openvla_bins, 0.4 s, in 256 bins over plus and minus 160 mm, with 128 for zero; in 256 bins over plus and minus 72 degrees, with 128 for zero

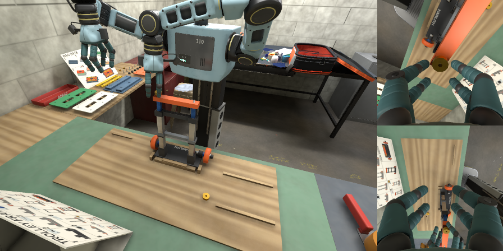R -314 -217 652, -2 80 59, 29 -56 77, 40, tips 18 -28 131, 19 28 131, -19 28 131, -19 -28 131. L -130 -129 666, -11 81 57, 18 58 -79, 36, tips 19 26 131, 19 -26 132, -19 -25 131, -19 25 131. Base. Camera 652, 3 -81 -58

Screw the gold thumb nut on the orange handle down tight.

128 128 128 128 128 128 92 128 128 128 128 128 128 128 128 128 128 128 128 129 130 126 129 111 115 81 128 128 128 128 128 128 128 128 128 128 128 128 128 128 128
